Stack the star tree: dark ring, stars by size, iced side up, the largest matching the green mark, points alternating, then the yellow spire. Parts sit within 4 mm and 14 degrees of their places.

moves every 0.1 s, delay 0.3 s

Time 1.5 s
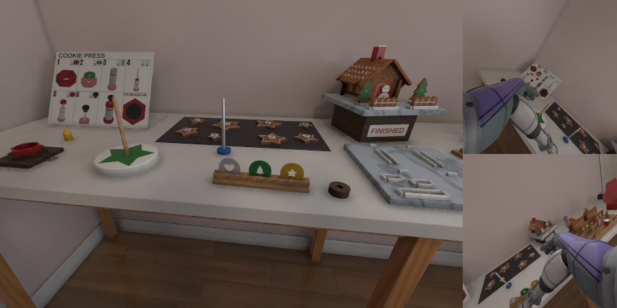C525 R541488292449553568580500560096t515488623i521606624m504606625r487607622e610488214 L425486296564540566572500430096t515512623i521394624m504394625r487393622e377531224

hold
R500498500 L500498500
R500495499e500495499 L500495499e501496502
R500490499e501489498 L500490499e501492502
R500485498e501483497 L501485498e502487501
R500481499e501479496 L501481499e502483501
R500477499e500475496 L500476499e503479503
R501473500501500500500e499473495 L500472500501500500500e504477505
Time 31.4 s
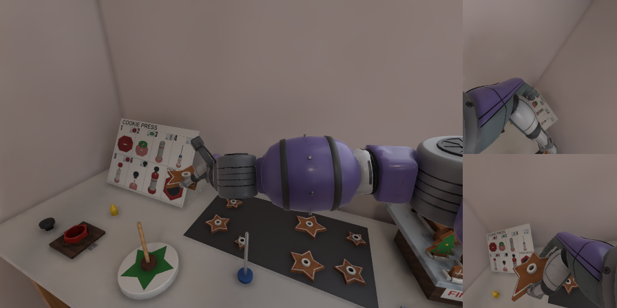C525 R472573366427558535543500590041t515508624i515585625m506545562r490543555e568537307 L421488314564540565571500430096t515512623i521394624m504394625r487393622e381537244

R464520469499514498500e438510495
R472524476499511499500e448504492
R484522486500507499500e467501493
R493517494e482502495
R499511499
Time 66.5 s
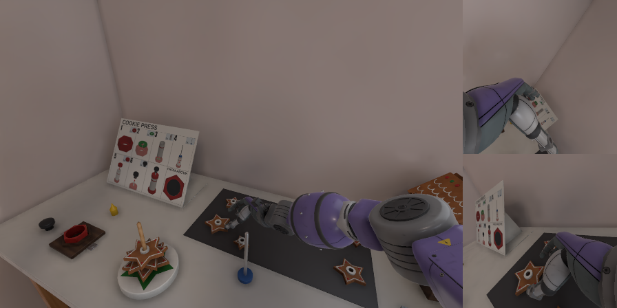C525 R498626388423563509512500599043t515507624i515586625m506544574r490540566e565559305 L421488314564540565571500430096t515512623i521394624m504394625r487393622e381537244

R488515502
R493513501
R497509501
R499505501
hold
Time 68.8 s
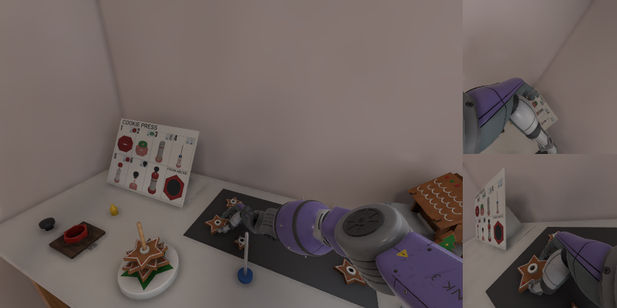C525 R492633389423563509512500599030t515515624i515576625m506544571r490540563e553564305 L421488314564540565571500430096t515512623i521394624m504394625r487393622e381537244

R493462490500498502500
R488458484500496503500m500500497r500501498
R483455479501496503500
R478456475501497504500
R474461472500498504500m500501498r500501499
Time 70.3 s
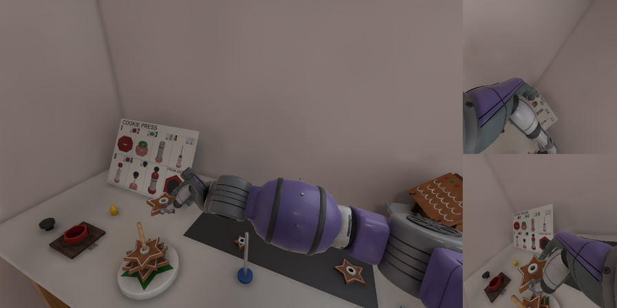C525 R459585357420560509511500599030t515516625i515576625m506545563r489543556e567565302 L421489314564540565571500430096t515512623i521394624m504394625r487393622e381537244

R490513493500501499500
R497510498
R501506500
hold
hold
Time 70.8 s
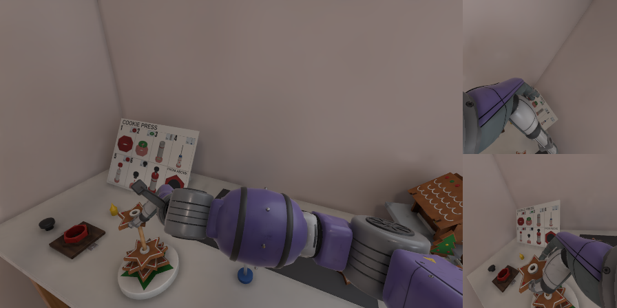C525 R447586348423563511515500599030t515516625i515576625m506545563r489543556e554567304 L421488314564540565571500430096t515512623i521394624m504394625r487393622e381537244

hold
R500505501
R500510501
R500513501
R500514500
R500519500e499507497
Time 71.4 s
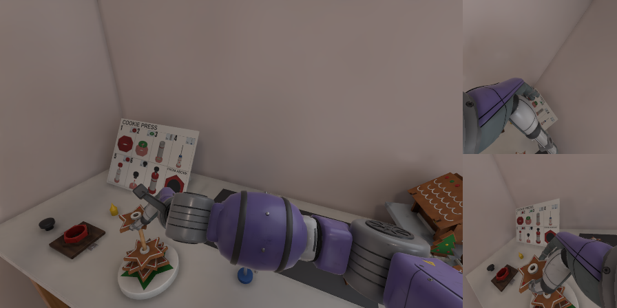C525 R447589348423563511514500599030t515516625i515576625m506545563r489543556e554568303 L421488314564540565571500430096t515512623i521394624m504394625r487393622e381537244

R499525500e499510495
R500531500e498514493
R500536500e498517491
R500535499e497516491
R500529500e497513493
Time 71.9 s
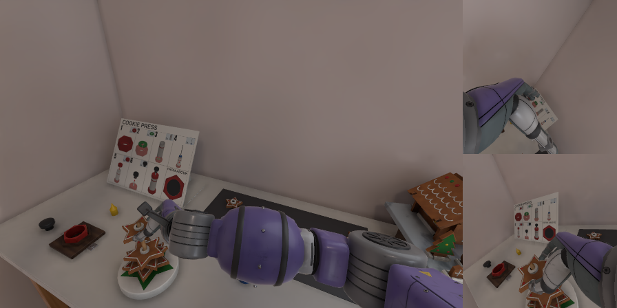C525 R447598348423563511514500599030t515516625i514576625m506545563r489543556e554572301 L421488314564540565571500430096t515512623i521394624m504394625r487393622e381537244

R500519500500501500500
R500512500
hold
hold
hold
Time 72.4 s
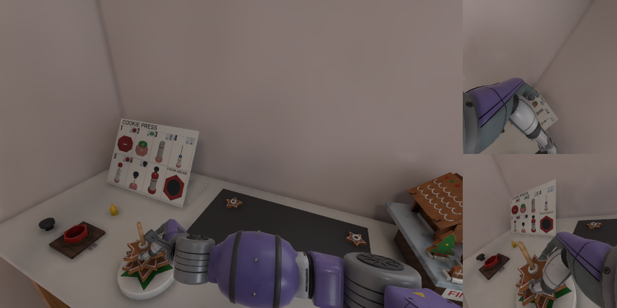C525 R447612348423563512515500599030t515516625i514576625m506545563r489543556e553579298 L421488314564540565571500430096t515512623i521394624m504394625r487393622e381537244

Rt500508499i501492499
Rt499500500i500499500
Rt500499500i500501500
Rt500498500i500502500
Rt500498500i500502500
Rt500497500i500502500
Rt500496500i500505500m500499504r500499504
Rt500497500m500499506r501498506
Rt500499500m500500506r501497507
Rm500500506r500499505
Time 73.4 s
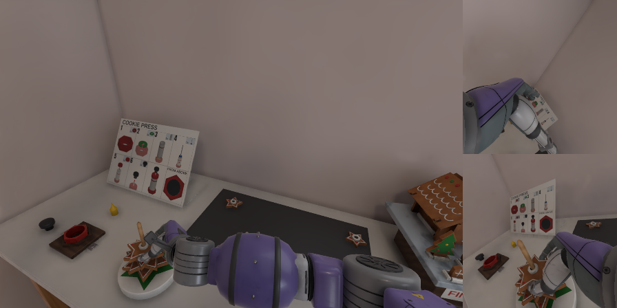C525 R447613348423563512515500599035t515512625i514579625m506545563r489543556e552580297 L421488314564540565571500430096t515512623i521394624m504394625r487393622e381537244

R503496499m500500505r500500504
R507488499m500499504
R515480498r500500502
R523476497500502500500m500500501
R533474496500506500500i501500500e529490501
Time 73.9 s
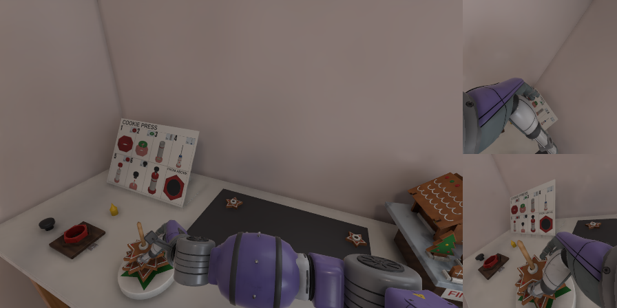C525 R448612348423563512515500599039t515510625i514583625m506544572r490540565e553580297 L421488314564540565571500430096t515512623i521394624m504394625r487393622e381537244

R542472496500511501500e532490498
R548472496500515501500e533492496
R551473495500517501500e531494493
R552476494500518500500e528495493
R554477495500520500500e528494492
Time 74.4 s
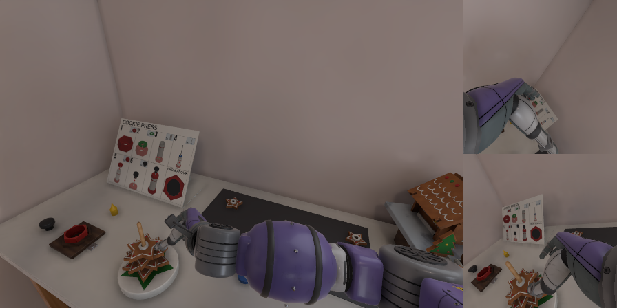C525 R463599346424562520526500597038t515510625i515583625m506544574r490540566e565576298 L421488314564540565571500430096t515512623i521394624m504394625r487393622e381537244

R554483495500520500500e526495491
R556486495500520501500e527494488
R556493494500519500500e528495486
R556498495500519500500e527496485
R557505495500519500500e528497482
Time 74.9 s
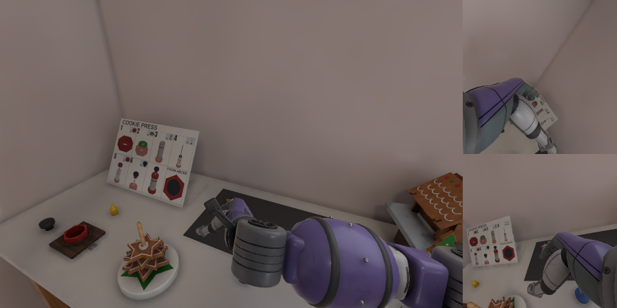C525 R491588344435562544556500583038t515510625i515583625m506544574r490540566e580572294 L421488314564540565571500430096t515512623i521394624m504394625r487393622e381537244

R556510495500518499500e527497480
R555515495499518499500e526497479
R554519495499517499500e525497478
R552521495499517499500e523496479
R553524495498517499500e521495479
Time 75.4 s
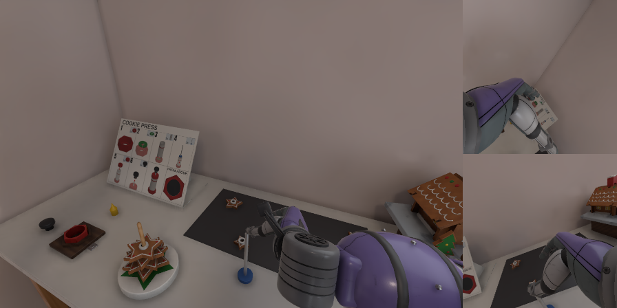C525 R520589342452562562579500561038t515510625i515583625m506544574r490540566e594570285 L421489314564540565571500430096t515512623i521394624m504394625r487393622e381537244

R550525495498517499500e518495481
R551528494498518499500e516495482
R549527494498518499500e512497484
R549528494497519499500e510504482
R548529494497519499500e507511480
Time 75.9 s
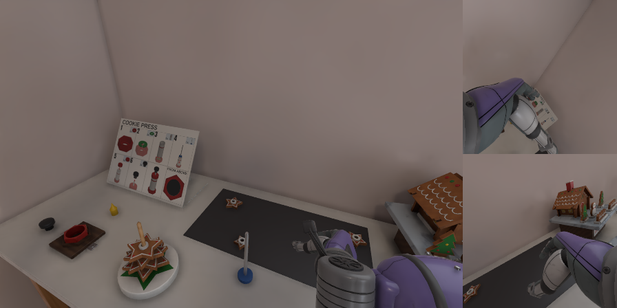C525 R548600340472564572594500535038t515510625i515583625m506544574r490540566e606568274 L421488314564540565571500430096t515512623i521394624m504394625r487393622e381537244

R547531494497519499500e504516478
R540531495498516500500e501519479
R528531496498512500500e497522482
R516528497499507500500e494521487
R506520499e494516491
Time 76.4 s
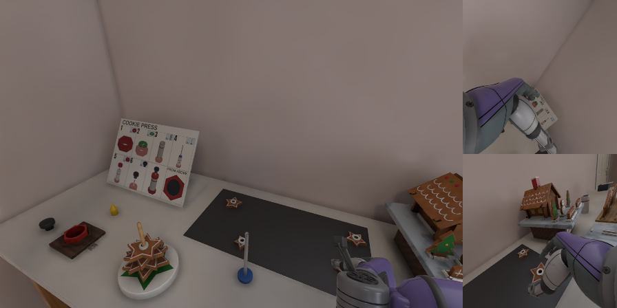C525 R573616337497567574600500504038t515510625i515583625m506544574r490540566e611571264 L421489314564540565571500430096t515512623i521394624m504394625r487393622e381537244

R501512499e496510495
hold
hold
hold
hold
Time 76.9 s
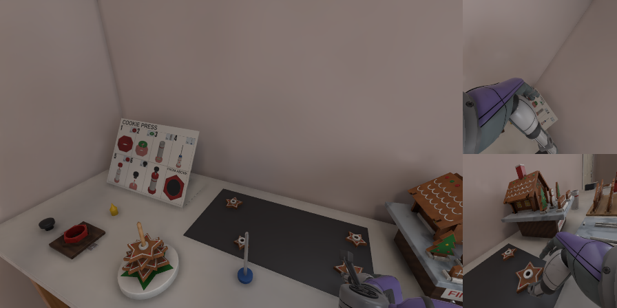C525 R579626336503568573600500495038t515510625i515583625m506544574r490540566e609579258 L421488314564540565571500430096t515512623i521394624m504394625r487393622e381537244

R500504508e494507500
R500509514e489515499
R500514515e487519497
R500515511e488518496
R500513506e490514495
R500509502e493510495
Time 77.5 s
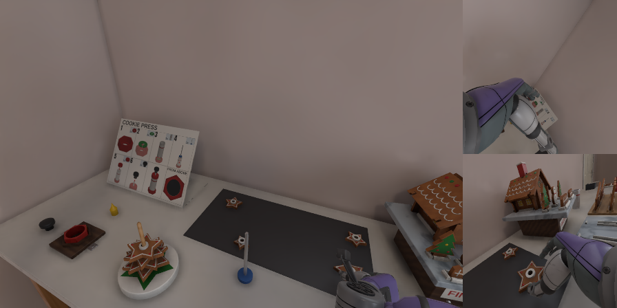C525 R579628339503568573600500495038t515510625i515583625m506544574r490540566e607582258 L421488314564540565571500430096t515512623i521394624m504394625r487393622e381537244

R500504501e496505497
R500502500
hold
hold
Rt499504500i499495500
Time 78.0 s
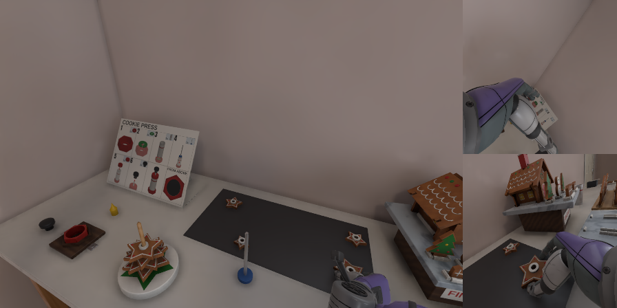C525 R579633342503568573600500495038t516510625i515583625m506544574r490540566e602588256 L421488314564540565571500430096t515512623i521394624m504394625r487393622e381537244

hold
Ri499495500
Rt499504500i500495500
Ri500495500
Rt499504500i500495500
Rt499504500i500495500
Rt499504500i500495500
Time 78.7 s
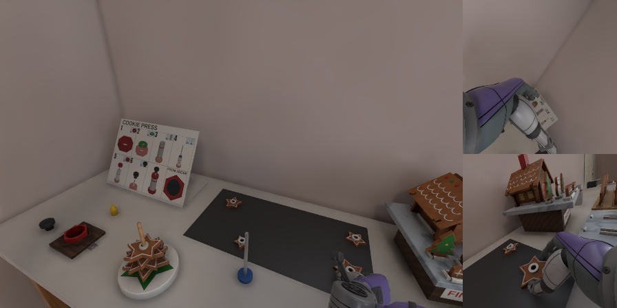C525 R579633342503568573600500495033t516514625i515579625m506544574r490540566e602588256 L421489314564540565571500430096t515512623i521394624m504394625r487393622e381537244

Rt499505500i500495500
Rt499504499i500497499
Rt499509498i500492498m500500498r500500498
Rt500515497i501486497m500500497r500500497
R500496500m500500497
R500488500i501485498m500500497r500500497e500502497
R496477502500499500500t500514498m500500497r500500497e497506495
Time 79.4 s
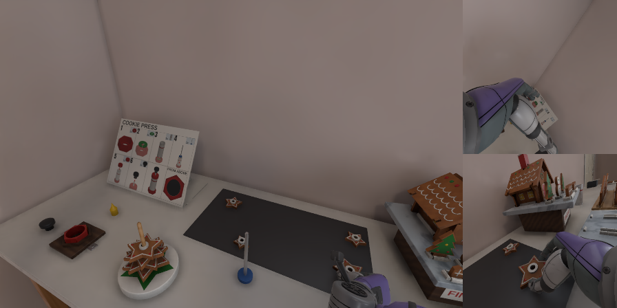C525 R579633342503568573600500495027t516517625i516574625m506544573r490540566e602588256 L421489314564540565571500430096t515512623i521394624m504394625r487393622e381537244

R487470504500497500500m500500497e493509497
R476466508501495500500t501512498i502488498m500500497r500501497
R464466512502492500500t501508499i501493499m500500497
R456469515503490500500t501506499i501494499m500500497r500501497
R453472516503489500500m500501498r500501498
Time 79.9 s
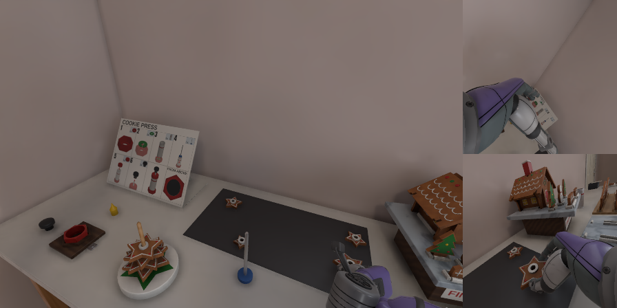C525 R577625343502568573600500497026t515518624i515573626m507544568r490540561e601590254 L421488314564540565571500430096t515512623i521394624m504394625r487393622e381537244

R451473516503488500500t500506499e478504525
R450473516503488500500e477502527
R451475515502489501500t500508499e475501525
R450475515502488501500t501509499i501492498e472502525
R449475513502488501500t501511499i501490498m500500499e472500524
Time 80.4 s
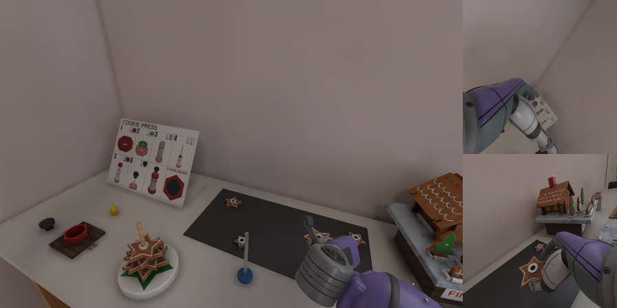C525 R555609350489565575599500514027t516517624i515574626m507545565r490542557e592593264 L421488314564540565571500430096t515512623i521394624m504394625r487393622e381537244

R448478510502488501500t501512498i501489498r500501499e471499523
R447478509502488501500t501514498i501487498e468497522
R447481507501489500500t501515497i501486497m500500499e467497520
R445482504500489500500e465496520
R444484501500489500500t500510498i501490498r500500499e464495518
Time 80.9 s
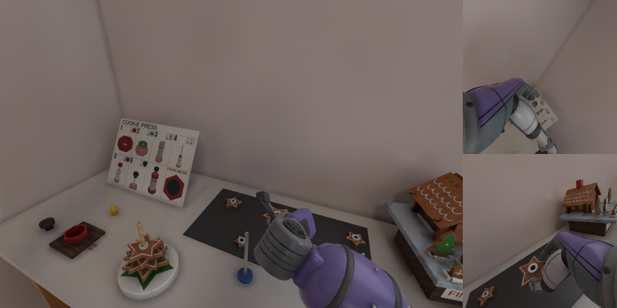C525 R528596357473562574594500534026t516518624i515573625m507545564r490542557e577594277 L421488314564540565571500430096t515512623i521394624m504394625r487393622e381537244

R444486498499489500500t500508499i501492499e464495515
R443487496499489499500t500506499i501494499r500499500e462493514
R443490493498490499500t500508499i501493499m500500501e461493511
R443491490498491499500t501510499i502491499r500500501e462489512
R443491488498492499500t501511499i502489498e462487510
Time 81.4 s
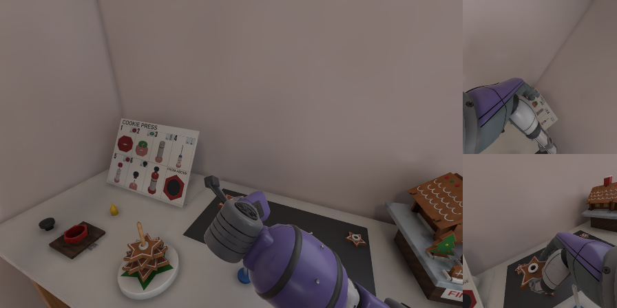C525 R500588358460562567586500551026t516518624i515573625m507545563r490543556e559592287 L421488314564540565571500430096t515512623i521394624m504394625r487393622e381537244

R444491487498492499500t501512498i502488497m500500499r500501500e460487507
R443492485498492499500t501514498i501486497e458488503
R443494484498493499500i501486497e458487501
R449499485498494499500e466482503
R456506488499495499500t501515497e475480505
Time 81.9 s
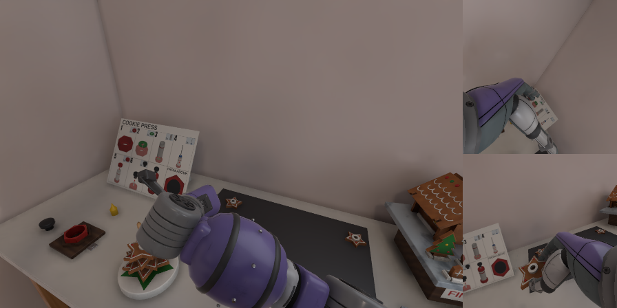C525 R471583353452565558577500564026t516518624i516573625m507545564r490543556e539586292 L421488314564540565571500430096t515512623i521394624m504394625r487393622e381537244

R472512492499496499500e488485505
R487514496e497493504
R497510499e502498503
R501506500500500500500
hold
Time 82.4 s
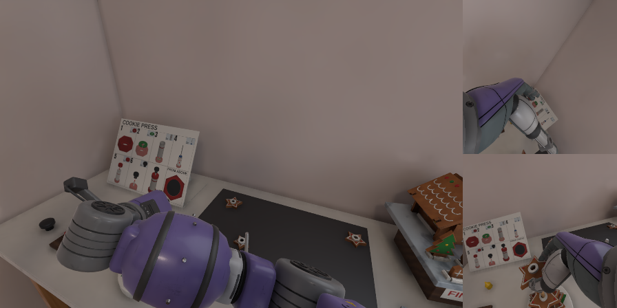C525 R447584346448568552571500571026t516518624i515573625m507545563r490543556e523578294 L421489314564540565571500430096t515512623i521394624m504394625r487393622e381537244

R500500500
hold
R500502501
R501507500e503499501
R501511500e505498502
R501512500e504498503
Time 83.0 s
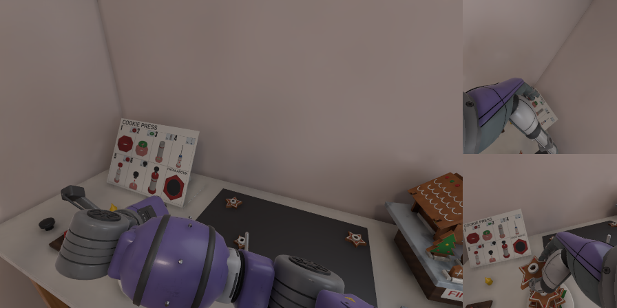C525 R446587346448568551570500571026t516518624i515573625m507545563r490543556e524577295 L421488314564540565571500430096t515512623i521394624m504394625r487393622e381537244

R500514500e503501501
R500516500
R500521500
R500530500
R500532500
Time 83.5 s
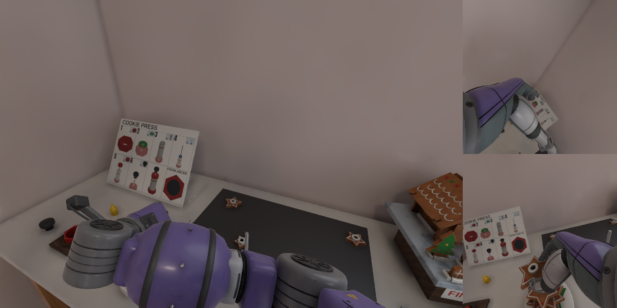C525 R446592346448568551570500571026t516518624i515573625m507545563r490543556e525577295 L421488314564540565571500430096t515512623i521394624m504394625r487393622e381537244

R500530500
R500521500
R500513500
R500506500
hold
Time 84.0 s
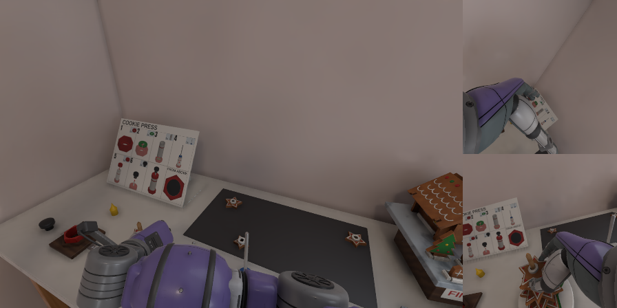C525 R446606346448568551570500571026t516518624i515573625m507545563r490543556e526583292 L421488314564540565571500430096t515512623i521394624m504394625r487393622e381537244

hold
hold
Rt501507499i501493499
Rt499500500i500499500
Rt500499500i500501500
Rt500499500i500502500
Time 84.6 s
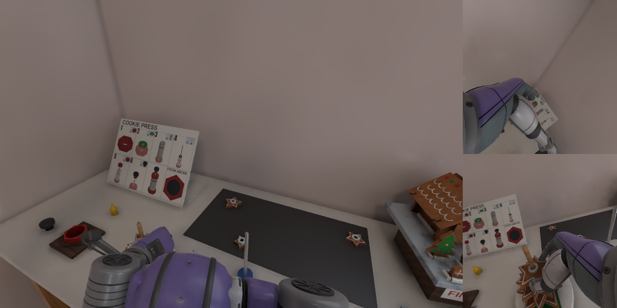C525 R446609346448568551570500571026t516518624i515573625m507545563r490543556e526584291 L421488314564540565571500430096t515512623i521394624m504394625r487393622e381537244

Rt500498500i500502500
Rt500497500i500503500
Rt500495500i500505500m500499504r500498504
Rt500497500m500499506r500499505
Ri500503500m500500507r500499505
Rm500500506r500499505
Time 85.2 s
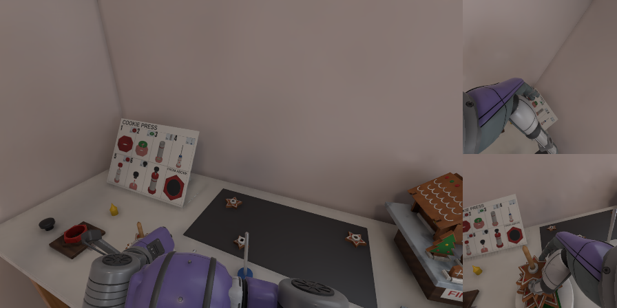C525 R446609346448568551570500571032t515514624i515577625m507545563r490543556e526584291 L421488314564540565571500430096t515512623i521394624m504394625r487393622e381537244

R502496498m500500505r500499504
R505488495m500499504r500499504
R510482492
R517479492501500501500
R527480498501499502500
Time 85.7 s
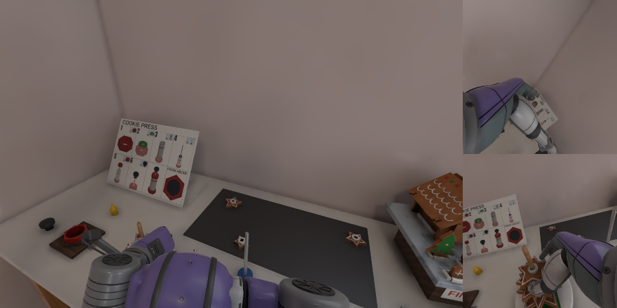C525 R447608346448568551570500571035t515512624i515581625m507544572r490541564e527584291 L421488314564540565571500430096t515512623i521394624m504394625r487393622e381537244

R537483510502498503500e541499509
R544487520503497503500e550497509
R547489526504496504500e554495506
R546492527504496504500e553495501
R547492529503496503500e552492499
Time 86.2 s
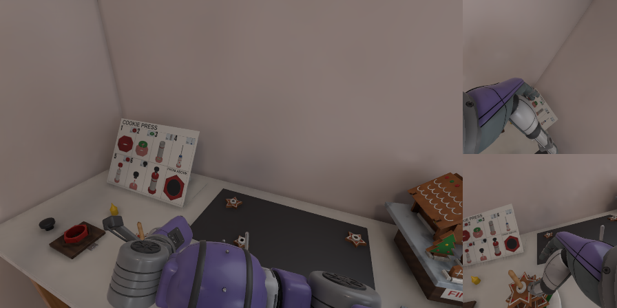C525 R460598346445565552569501573035t515512624i515581625m507543574r490541566e538584294 L421488314564540565571500430096t515512623i521394624m504394625r487393622e381537244

R547494530503496503500e550490497
R547494530502496502500e547488495
R545495529501496502500e543487493
R541495526501496501500e536487493
R534497521501497501500e528488494
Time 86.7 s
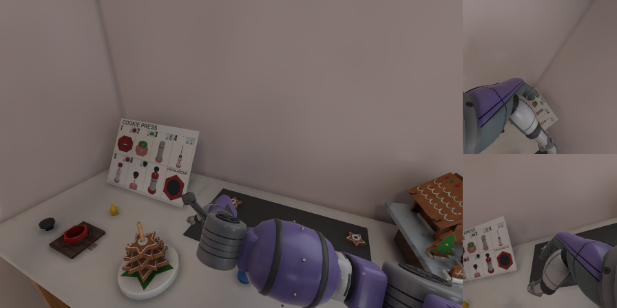C525 R483594360437559551563500578035t515512624i515581625m507543574r490541566e565581294 L421488314564540565571500430096t515512623i521394624m504394625r487393622e381537244

R525497515
R515498509500499500500
hold
R501500501
hold
